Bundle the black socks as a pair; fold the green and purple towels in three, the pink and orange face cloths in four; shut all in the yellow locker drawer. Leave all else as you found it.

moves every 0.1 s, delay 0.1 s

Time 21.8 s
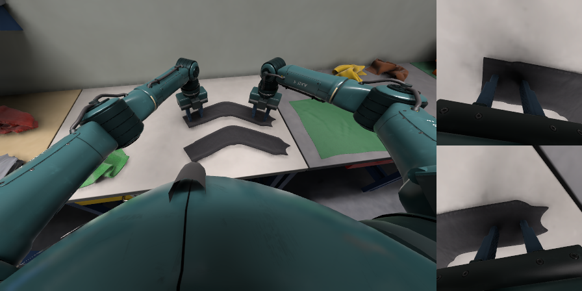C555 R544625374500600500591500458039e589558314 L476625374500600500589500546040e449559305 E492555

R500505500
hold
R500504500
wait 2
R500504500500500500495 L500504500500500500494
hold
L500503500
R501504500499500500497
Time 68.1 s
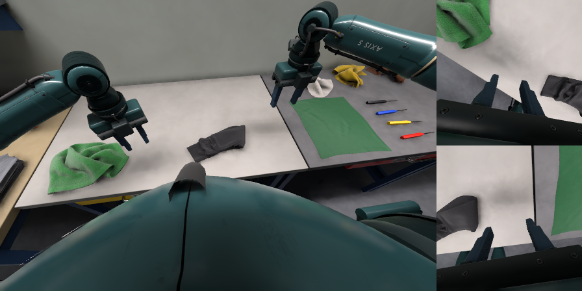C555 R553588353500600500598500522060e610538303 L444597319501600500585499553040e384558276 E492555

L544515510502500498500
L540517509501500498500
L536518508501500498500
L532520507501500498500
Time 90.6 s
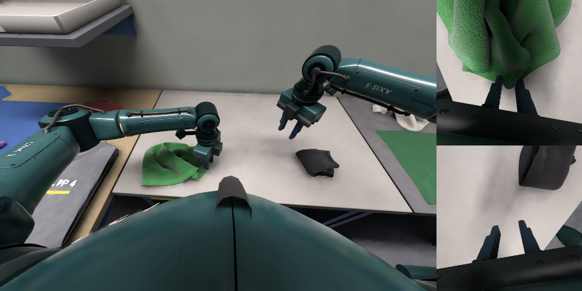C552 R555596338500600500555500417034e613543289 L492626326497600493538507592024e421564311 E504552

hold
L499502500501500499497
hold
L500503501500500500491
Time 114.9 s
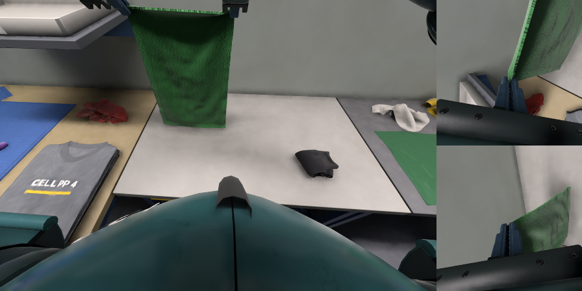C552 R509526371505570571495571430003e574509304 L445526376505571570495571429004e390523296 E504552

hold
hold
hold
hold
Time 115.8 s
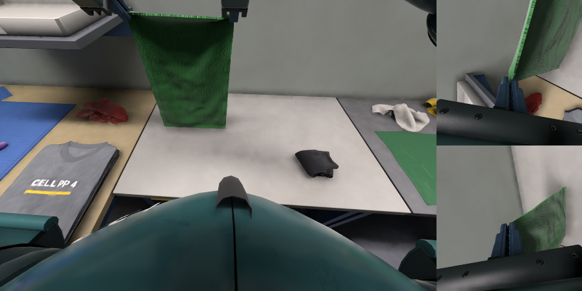C553 R509529368505572570495570429003e574510304 L445529372504571570495570429004e388524294 E504552

R499520477493500501500 L499521476493500501500
R499520477493501501500 L498521477493500501500
R499521477493500500500 L498521477492500501500
R499522477492500500500 L498522477492500500500
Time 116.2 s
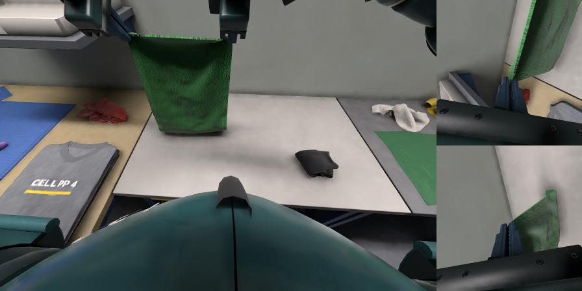C553 R508537358504578563494563423003e577512305 L444537363504577563494564423004e385526291 E504552

R499522478491500500500 L498522478492500501500
R498522479491500501500 L498523479491500501500
R498522479492500501500 L498522479491500501500
R499523479492500500500 L498523479491499500500
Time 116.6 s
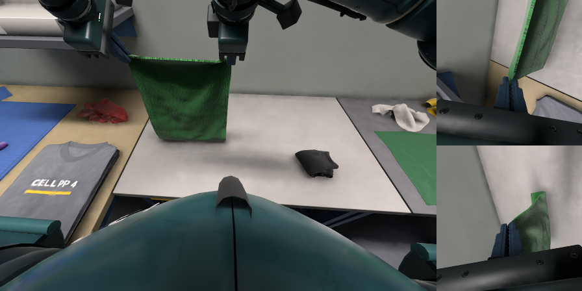C552 R508546349504584554494554416003e578516306 L444546354503584554494554416004e382529288 E504552

R499523479491500500500 L498523479491499500500
R499523480491500500500 L499523479492500501500
R499522479491500501500 L498523479492500501500
R499522479492500501500 L498522479491500501500
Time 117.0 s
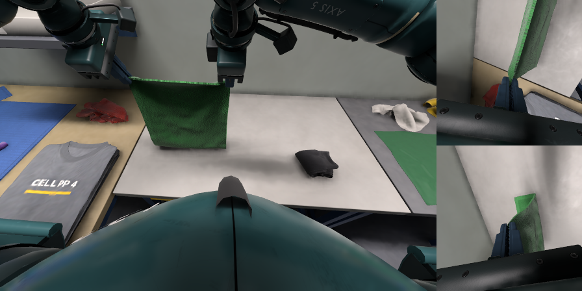C552 R507556340503590543494543410003e579520307 L443556345503590544494544410004e380531285 E504552

R498522478492500501500 L498522479491500501500e496503494
R498523479491500500500 L498522479491500501500e495502493
R498522479491500500500 L498522478491500500500
R498522478491500500500 L499522478491500500500
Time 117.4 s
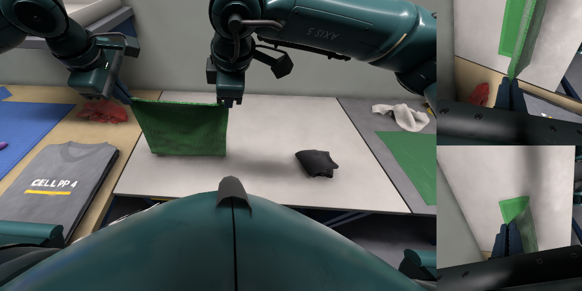C553 R506565331502595533493533406003e580525308 L442565336501594533494533406004e378533283 E504552

R498522478491500501500 L499522478491500501500
R499522479491500501500 L498522479491500501500
R499522479491500501500 L498522479491500501500
R498521478491500500500 L498522478491500500500
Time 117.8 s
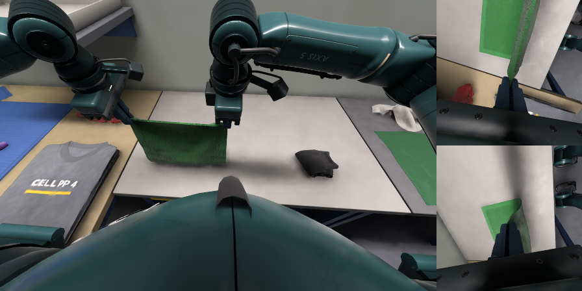C552 R506574322501598520493520402003e580531308 L442574327501598521493521402004e376535280 E504552

R498522478491500500500 L498521478491500500500
R498521478491500501500 L498521479491500501500
R499521479491500501500 L499521479491500501500
R499520480491500501500 L499520480491500501500
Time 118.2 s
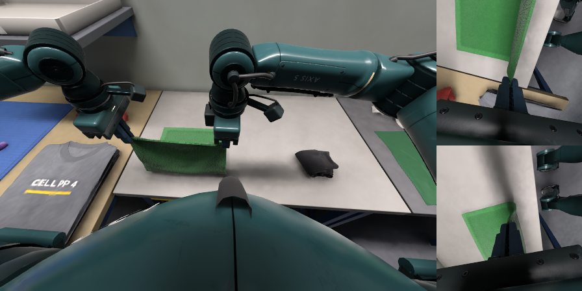C552 R505583313500600508493508401003e580537309 L441583318500600509493509401004e375538278 E504552

R499513487494500500500 L499513487494500500500
hold
hold
hold
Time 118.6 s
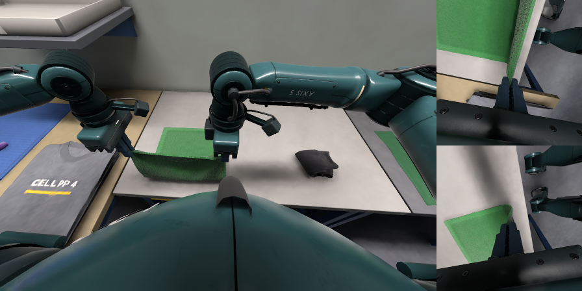C552 R505588308500600500493500400003e580541308 L441589312500600500493500400004e375539277 E504552

hold
hold
L499500500
hold
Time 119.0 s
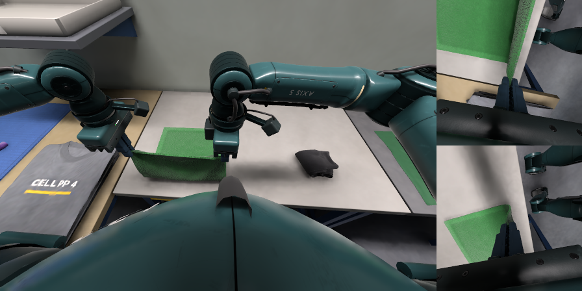C552 R505588308500600500493500400003e580541308 L441589313500600500493500400004e375539277 E504552

hold
hold
hold
hold
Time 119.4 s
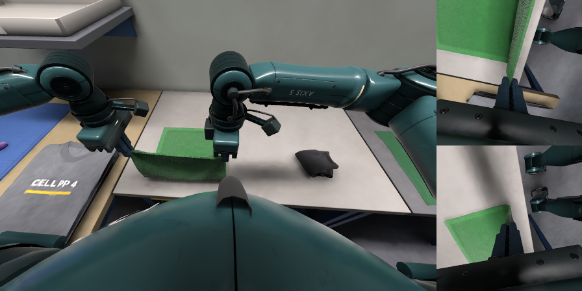C552 R505588308500600500493500400003e580541308 L441589313500600501493501400004e374539277 E504552

L500500500499500500500
hold
R500502499499500500500 L500501500
R499509495498500500500 L500507495498500501500
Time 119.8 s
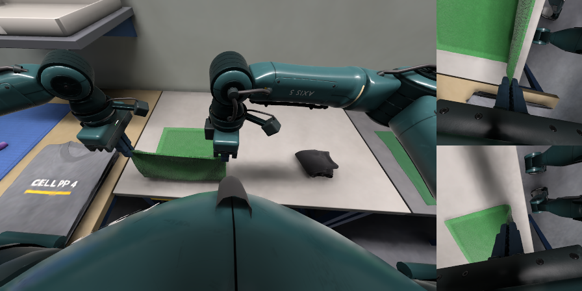C552 R505588308500600500493500400003e580541308 L441589313500600500493500400004e375539277 E504552

R498516492496500500500 L500514491496500501500
R498519493495500500500 L500518492494500500500
R499519498494500501500 L500518497494500500500
R501518504494500501500 L501517504494500500500
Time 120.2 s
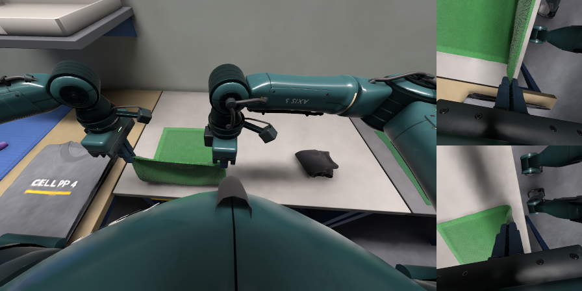C552 R504594305500600495493495400003e579545308 L440594310499600495493495400004e375541277 E504552

R502517509494500501500 L501517509493500500500
R501517512493500500500 L501517512493500500500
R501517514493500500500 L501516514493500501500e511503517
R501516514493499500500 L501516514493500501500
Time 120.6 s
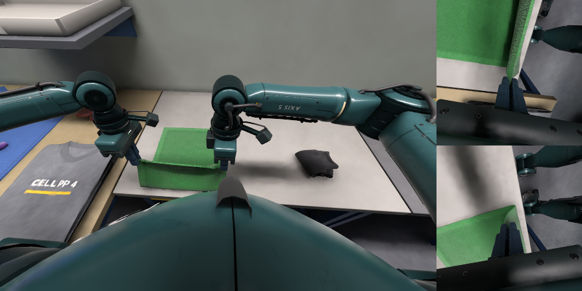C552 R504601308499599486493486401003e580550307 L441601313499599486493486401004e377544281 E504552

R501515514494499501500 L501515514494500501500
R501515513494500501500 L501515513494500500500
R501514513493500501500 L501514514494500500500
R501514513493500500500 L501514513493500500500
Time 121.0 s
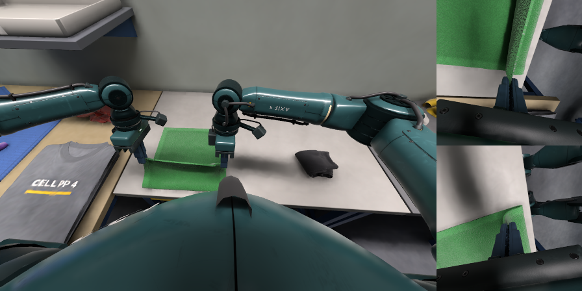C552 R505608314498597477493477403003e578554307 L441608319498597477493477403004e382546288 E504552

R501515513493500500500 L501515513493500501500
R501515513494500500500 L500515513494500501500
R502516512494500501500 L501515512494500500500
R501516511494500501500 L501516511494500500500
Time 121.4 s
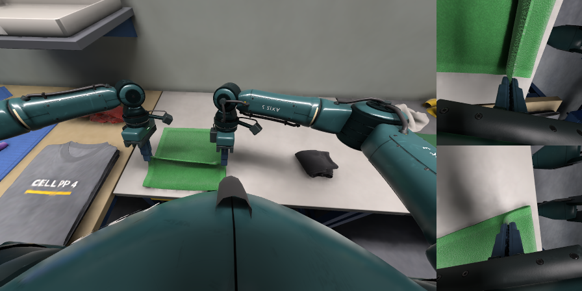C553 R505614320498594467493467406003e575557307 L442614324497595467494467406004e387549293 E504552

R501518510495500500500 L501517510494500501500
R501518509495500500500 L500518509495500501500
R501517508495500500500 L500518508495500500500
R500511505 L500511505
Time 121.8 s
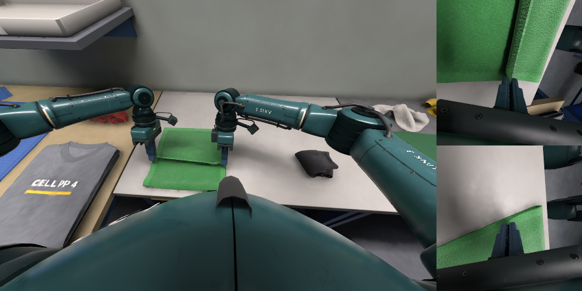C553 R505621324497592460494460409003e571561307 L442621328497591459494459409004e393553298 E504552

L500504502
hold
hold
R501500501501500500510 L500500500501500500510
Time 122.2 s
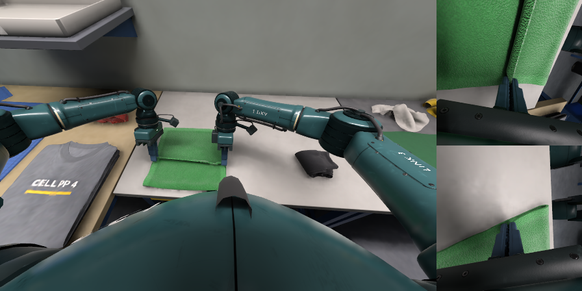C552 R505624325497591458494458410003e568562307 L442624330497590458494457410004e395555299 E504552

R501500501502500500517 L500500501502500500516
R500500502503501500500 L500499502503500500500
R500500502503501500512 L500499503503500500509
R500500504503500500500 L500499503503500500500
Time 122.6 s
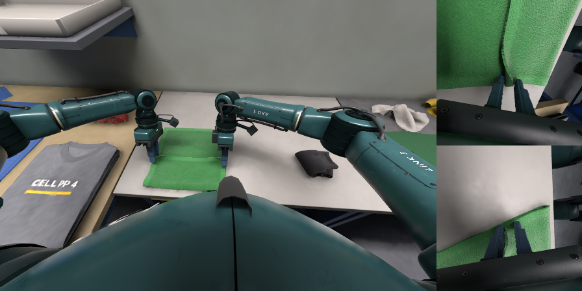C552 R505624326497592460493460409020e569562307 L442624330497592460494460409020e394555299 E504552

R500499505504500500500 L501500505504500500500
R500499508505500500500 L501500508506500500500
R501500512506500500504 L501500512506500500503
R502500515507500499500 L501499515506500499500
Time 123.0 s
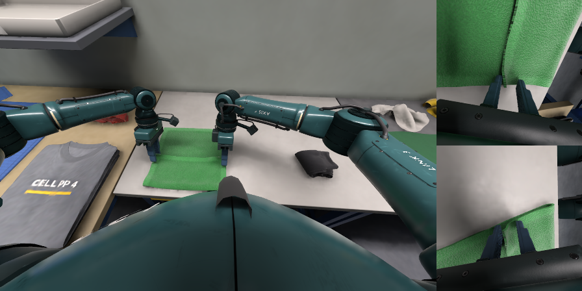C552 R506624328497594465493465407026e570561307 L442624332497594466494465406027e393554298 E504552

R501498517507500499500 L501499518507500499500
R501493518508500500500 L500494518508500499500e500494502
R502488519508500500504 L501488520509500500504e500490503
R504484521509500499500 L501483521509500500500
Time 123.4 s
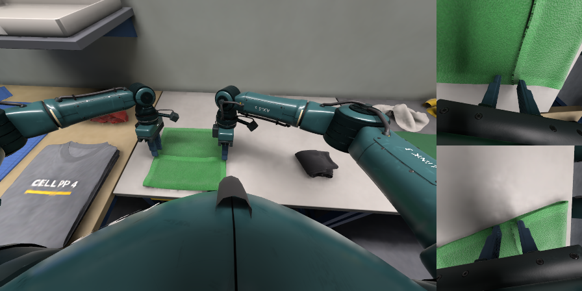C553 R506622335498597475493475403030e570559308 L443623339498597475493475403030e394553299 E504552

R503483523508500499500 L501483523508500499500
R503489526507500499500 L500489526506500499500
R503496530505500500500 L500496530505500500500
R504501533503500500500 L502501534504500500500
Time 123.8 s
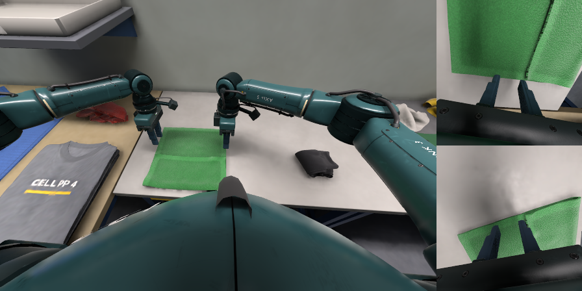C552 R508616345499599486493486401034e570554309 L443616349499599486493486401034e395549301 E504552

R504502537503500500500 L502502537503500500500
R503503541503500500500 L503503542503500500500
R503504540503500500500 L502504541503500500500
R502503527 L502502527503500500500
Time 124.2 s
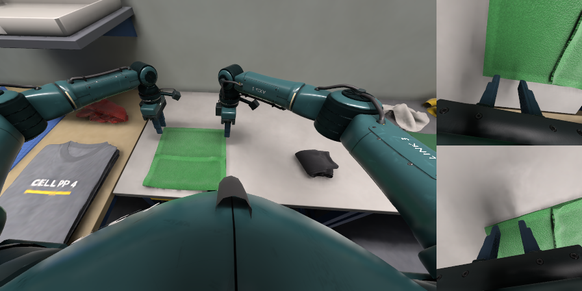C552 R509617360499600490493490401034e561552310 L443617364499600490493490401034e404550307 E504552

R501501510 L501501510
hold
R500500500 L500500500
hold
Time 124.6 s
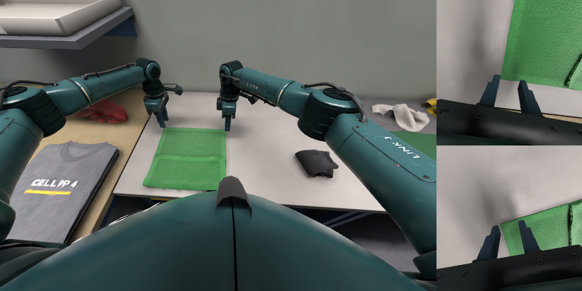C552 R509617367499600492493492401034e553552310 L444617371499600493493493400034e409551310 E504552

hold
hold
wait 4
R498506500501500500500 L499505500
R497511500 L498511501500500499500
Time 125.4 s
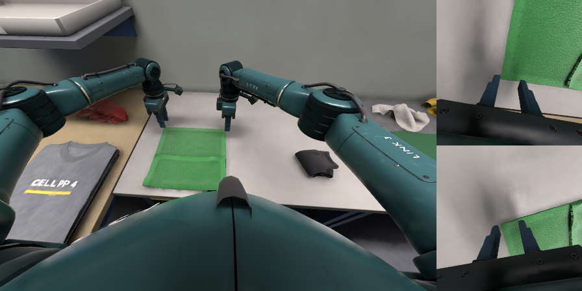C552 R509617367499600492493492401034e553552310 L444617371499600493493493400034e409551310 E504552

R496514501 L498514501
R496513502500500499500 L499513501
R496513501 L499512501e502502500
R496512501 L498512500
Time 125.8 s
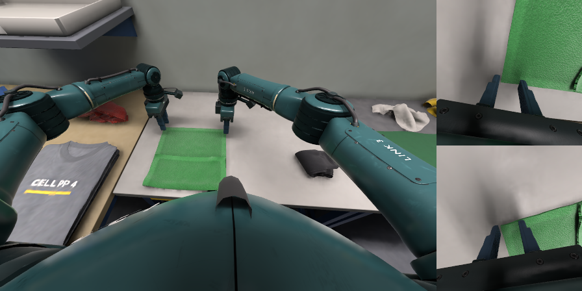C553 R508622367499600493493493401034e550554309 L443622371500600493493493400034e410553310 E504552

R498508501 L498508500
hold
hold
hold
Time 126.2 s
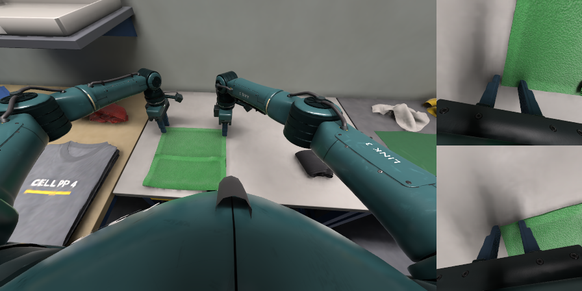C552 R507626367500600493493493400034e546556309 L443626371500600493493493400034e410554310 E504552

R501501500 L500501501
R500502500 L500502500
R500503500 L500503500
R500504500 L500503500
R500504499 L500503500
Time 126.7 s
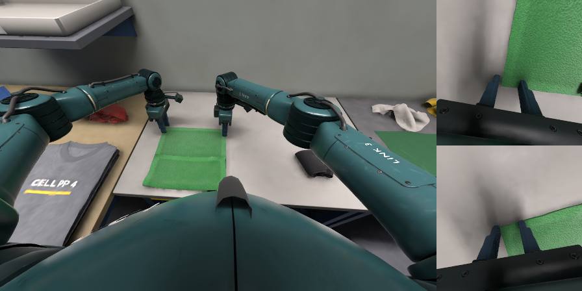C552 R507626367500600493493493400034e546556308 L443626372500600493493493400034e410554310 E504552

R500504499 L501503500
L500504500
L500504500
L500504500
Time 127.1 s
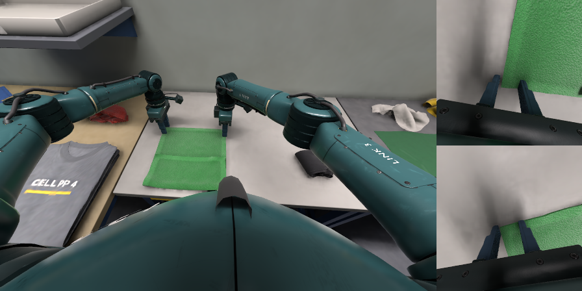C552 R507627368500600494493494400034e546556309 L443627372500600493493493400034e410555310 E504552

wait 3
R500503500499500500490 L500504500500500500487
R500504500499500500490
R500504499500500500490
R500503499500500500497
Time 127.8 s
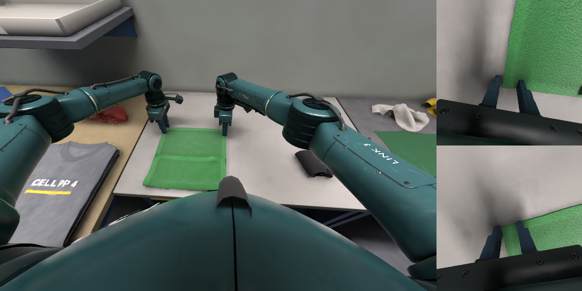C552 R507627368500600494493494400024e546556309 L443627372500600493493493400025e411555310 E504552

hold
R500504500499500500497 L500503500
hold
L500504501
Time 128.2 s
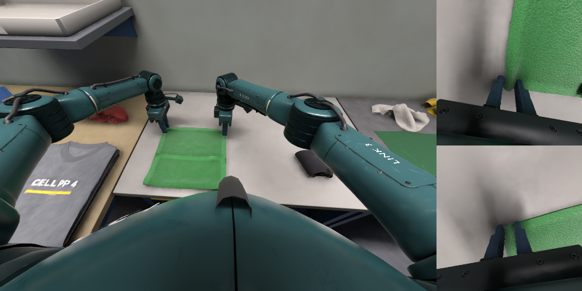C552 R507627368499600494493494400019e546556309 L443627372500600493493493400021e411555310 E504552

R500503499500500499491 L500504501500500500490
R500504499500500499491 L500504500500500500490
R501503500499500500495 L500504500500501500490
R501504500499500500495 L500504501500500500494
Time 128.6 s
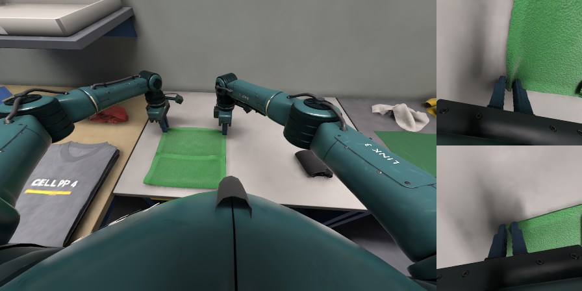C552 R507627367500600494493494400010e546556309 L443627372500600493493493401012e411555310 E504552

R500504500500500500495 L500504501500500500495
hold
hold
hold
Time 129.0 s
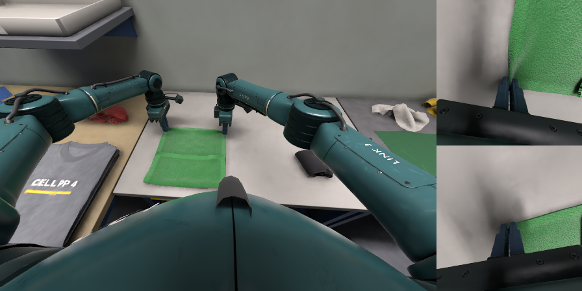C552 R507627368499600494493494400004e547556309 L443627372500600493493493401005e411555310 E504552

R500504500499500500490
hold
hold
hold
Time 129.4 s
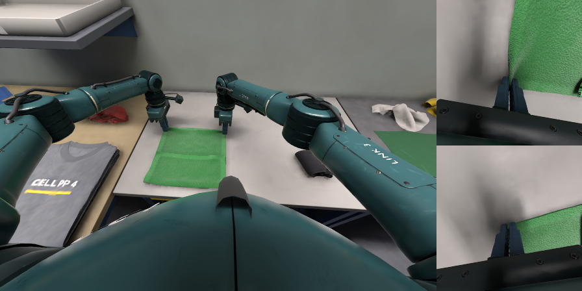C552 R507627368499600493493493400004e546556309 L443627372500600493493493401005e411555310 E504552

R499495496502500499500 L499494496502500500500
R499486491504500499500 L499485491504500500500
R500479487505500499500 L499478487506500500500
R500477486505500500500 L499477486505500500500
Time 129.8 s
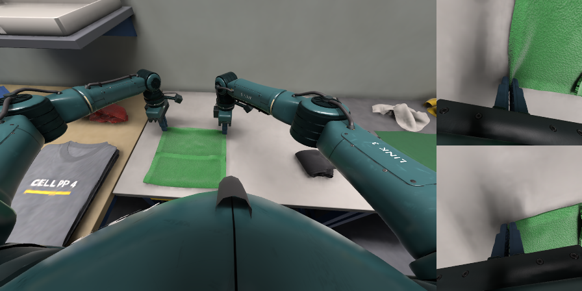C553 R507624365500600496493496400004e552555309 L443625370500600495493495400005e407554308 E504552

R499479485504500500500 L499479486504500499500
R499481485504500500500 L499481486504500499490
R499481484504500499500 L499481484504500500500
R499481483503500499500 L499481482503500500500
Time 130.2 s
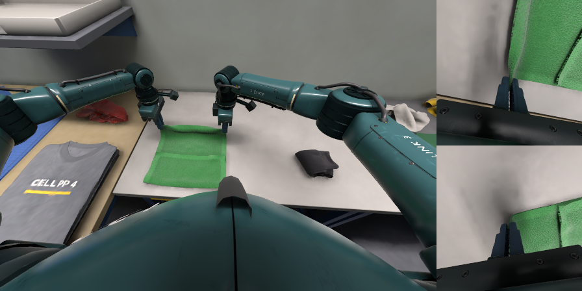C553 R507616359500600502493503400004e564551310 L442616364500600503493503400004e397550303 E504552

R499482482503500500500 L499482481503500500500
R499483481503500500500 L499484481503500500500
R499484481504500500500 L499485481504500500500
R499486480504500500500 L499486480504500499500e484491485
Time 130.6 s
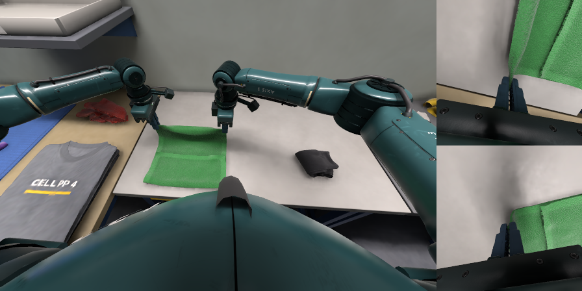C552 R506608352501600507493507401004e571547310 L442608356500600507493507401004e390547297 E504552

R499487479504500500500 L499487479504500499500
R499487478505500499500 L499487477504500500500
R499489478505500499500 L499489477504500500500
R499493477504500499500 L499493477504500500500
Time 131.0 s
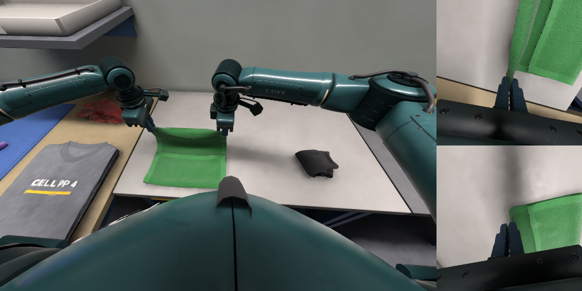C553 R506602343501599514493514401004e576544309 L442602347501599513493513401004e384544291 E504552

R500498477504500500500 L500498477504500499500
R499503477504500500500 L500503477504500499500
R499507477504500500500 L499507477505500500500
R499510477504500499500 L499511477505500500500
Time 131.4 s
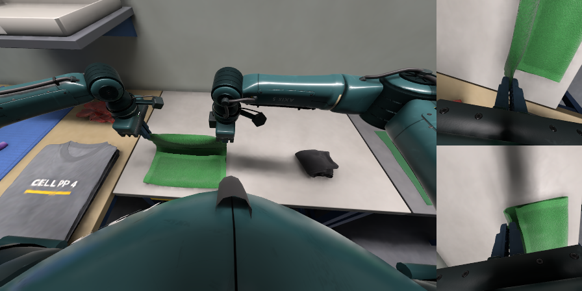C552 R506601333502598520493520402004e579543309 L441601338502598519493519402004e379543284 E504552

R499512478505500499500 L499513477504500500500
R499514478505500500500 L499514478504500500500
R499515479504500500500 L499514480504500500500
R499515481504500500500 L499515481505500499500
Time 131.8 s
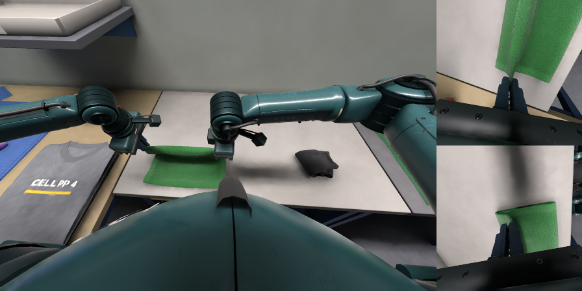C552 R505606324502597526493526404004e579546308 L441606328502597525493525404004e375545277 E504552

R499516482505500499500 L499517481505500499500
R499518482505500499500 L499518482505500500500
R499519483504500500500 L499518483504500500500
R499520484503499500500 L500519485503500500500
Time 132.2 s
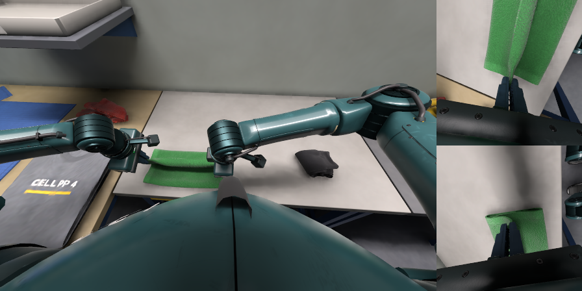C552 R505613316503595532493532405004e578550308 L441613320502595532493532405004e373546271 E504552

R500521485 L499521486
R500520487 L500520487
R500513493 L500513492
R500505497
